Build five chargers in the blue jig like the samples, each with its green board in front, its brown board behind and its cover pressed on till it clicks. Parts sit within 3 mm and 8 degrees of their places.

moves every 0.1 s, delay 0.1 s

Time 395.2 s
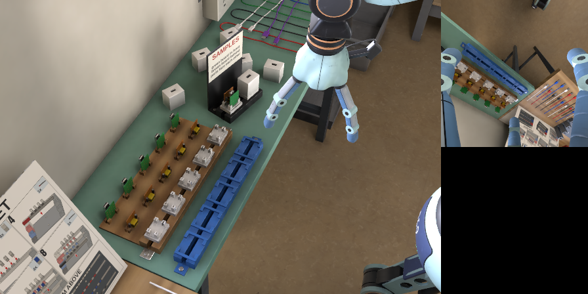C550 R538679419500600500477500403142t500418647i571541647m429541647e620592405

hold
B504498500
B514491500
B527483500
B539476500
B546472500
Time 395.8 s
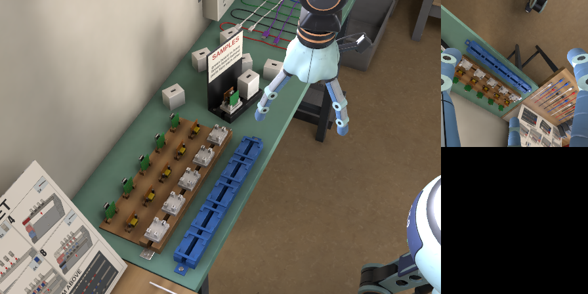C550 R533679425499600500477500403142t500418647i571541647m429541647e616592410

B548471500
B544473500
B536478500
B525485500
B512493500
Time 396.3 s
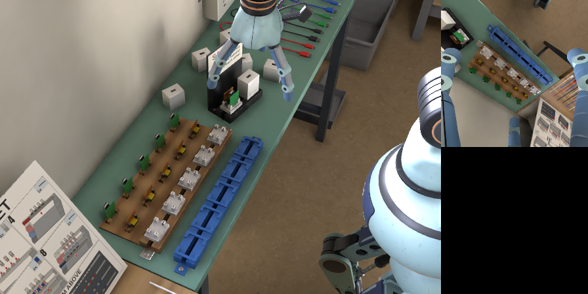C550 R512679445500600500477500403142t500418647i571541647m429541647e596592429

hold
hold
hold
hold
hold
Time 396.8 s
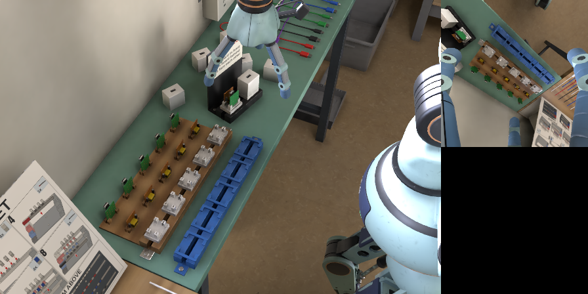C550 R512679445500600500477500403142t500418647i571541647m429541647e594592432

hold
hold
R495498496500501500500t500509500i492495500m508495500
R488496491500503500500t500512500i490494500m510494500
R477497482500505500500t500511500i491495500m509495500
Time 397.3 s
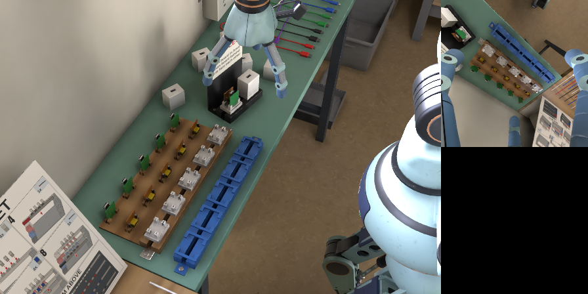C550 R509678444500600500475500403131t500426647i563536647m437536647e592592432

R468499474500508500500t500508499i491495499m509495499
R462500468500509500500t500506500i491495500m509495500
R459500466499510500500t500505500i491495500m509495500
R457501465499510501500t500506500i490494500m510494500
R457503465500510501500t500507500i490494500m510494500
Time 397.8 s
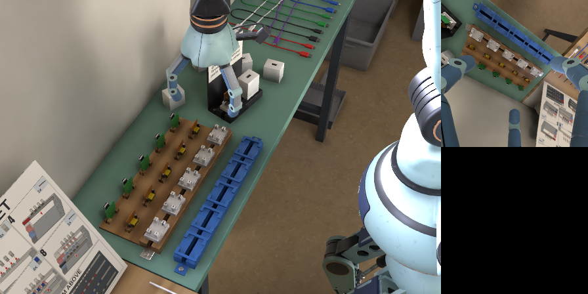C550 R489678427500600500459500409102t500438647i550529647m450529647e573596432

R457506465500510501500t500508500i490494500m510494500
R458511466499510501500t500508500i490494500m510494500
R461518468499510501500t500508500i490494500m510494500
R463526470499511501500t500508500i489494500m511494500
R471537476499510501500t500509500i495498500m505498500
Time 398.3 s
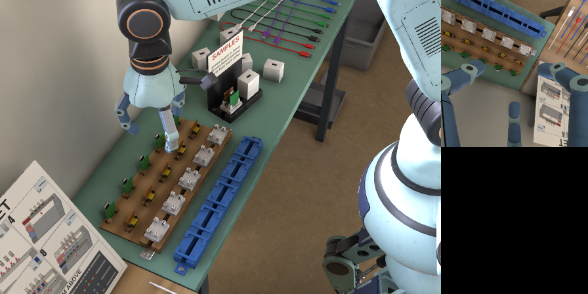C550 R467685409500600500442500418070t500450647i534520647m466520647e550607425

R480546484499510501500t500512500i496498500m504498500
R490551492500510501500t500512500
R496555498500510501500t500503499i493496498m507496498
R500556501500510501500t500511496i481489493m519489493
R501556501499511500500t500505499i495497499m505497499
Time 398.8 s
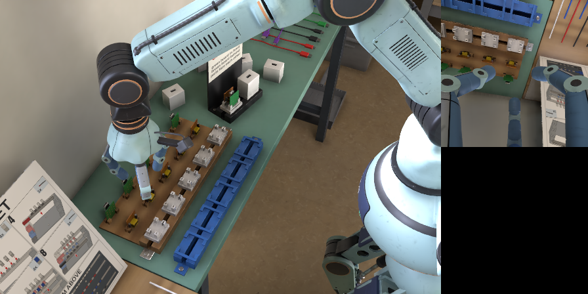C550 R461713405500600500428500430045t500464645i524514645m476514645e539616421

R500553500499510500500t500513498i490494497m510494497
R500552501500510501500t500497502i511506503m489506503
R501542501500508501500
R501529500500505500500i510506503
R500517500500503500500
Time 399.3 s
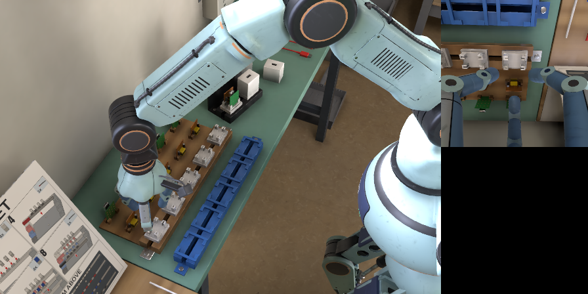C550 R461737405500600500418500443051t500466646i529516646m472516646e530625420

R500509500
R500503500
hold
R500500500
hold
R500501500
R500504500
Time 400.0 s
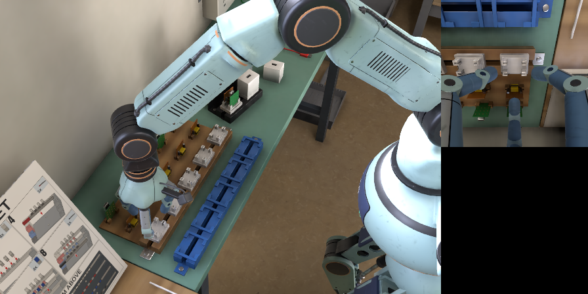C550 R461739405500600500418500443053t500466646i530517647m470517646e529626420

R500507500
R500508501
R500509501
R500509500
R500508499t500506500i495497500m504498500
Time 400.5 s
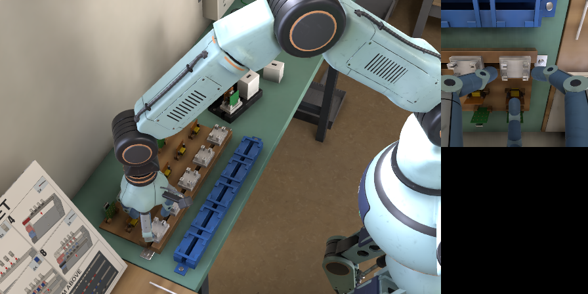C550 R461744405500600500418500443053t500466646i530517647m470517646e528628420

R500506500t500510500m509495500
R500504500t500505500i495497500
Rt500504500i495497500m504498500
Rt500501500i497498499
Rt500505498i494496497m504498498
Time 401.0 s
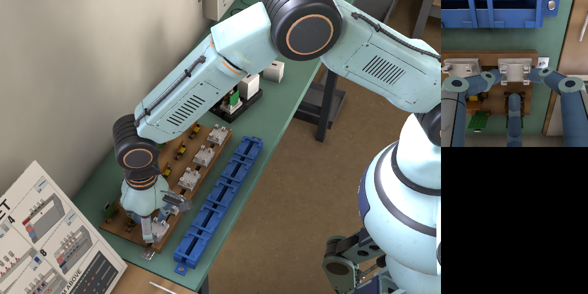C550 R461746405500600500418500443038t500473647i524514647m478513646e527629420

Rt500508497i491494496m508495497
Rt500509497i491493496m508495497
Rt500509497i491492496m506496497
Ri491491496m504498498
R500497500i491490496
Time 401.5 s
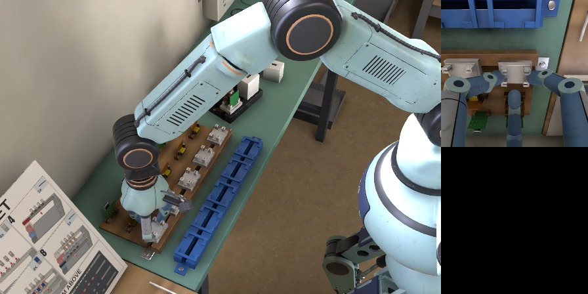C550 R461746405500600500418500443027t500476646i521515646m487508642e527629420

R500493500
R500488500
R502484499
R510486495
R520491491499499500500
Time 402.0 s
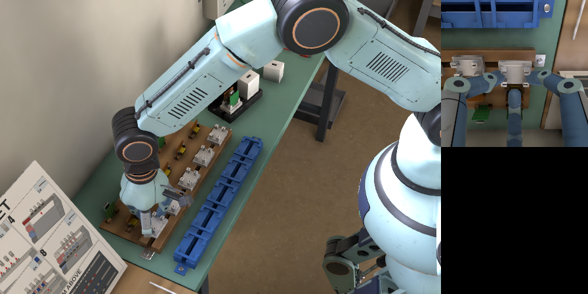C550 R462740404500600500418500443026t500476646i521515646m488507642e529626420

R531495485t500508498i492489496
R537497482498499499500
R533501484
R522504490
R511505495
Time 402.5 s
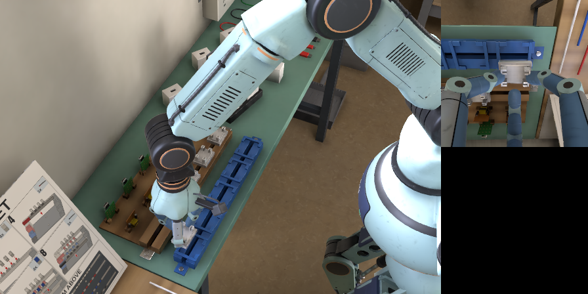C550 R478739397500600498418499442026t500476646i521515646m488507642e538618418

R503505499499500499500i493488495
hold
hold
hold
R500500500500500499500
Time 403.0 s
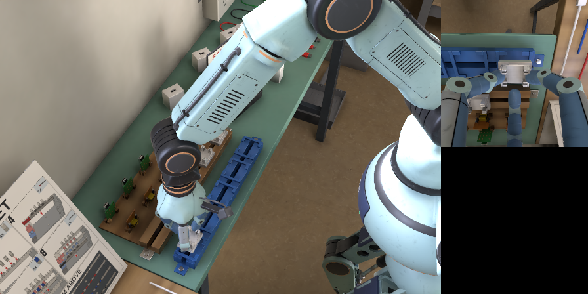C550 R480740396501600497418499442026t500476647i521513646m488507642e538617417

R500501500500500498500
R500502500500500497500
R500504500500500497500
R500505500
R500505500
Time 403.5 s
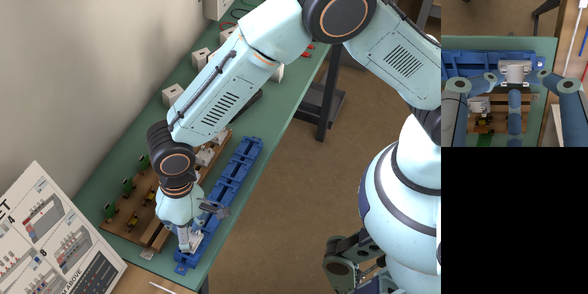C550 R480742396505600497418502442026t500476647i521513646m488507642e536619417

R500505500t500509496i494489496
R500505500
R500505500
R500505500
R500505500
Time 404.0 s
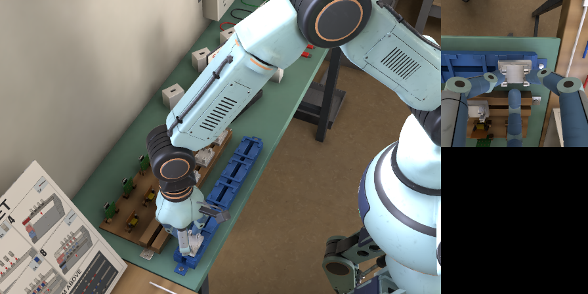C550 R480744396505600497418502442026t500477646i522513646m488507642e535620417

R500504500
R500503500
hold
hold
hold
Rt500504498i497495498
